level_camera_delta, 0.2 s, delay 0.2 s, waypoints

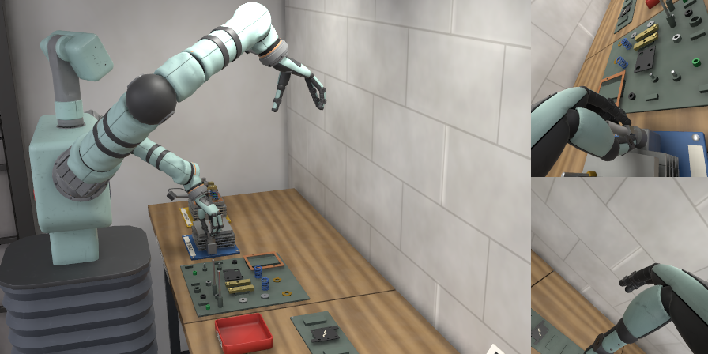R 61 292 1413, 0 100 0, 97 0 24, 81, tips 13 -10 103, 18 89 104, 3 90 105. L -196 796 1938, -1 100 0, -84 -1 55, 11, tips 14 -27 104, 20 -51 105, 5 -51 105. Base. Camera 1756, -1 30 95, 100 3 0

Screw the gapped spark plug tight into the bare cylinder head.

R499500500500500500500 L501499501500591499489t498490497i499505498m501506497 B501500499
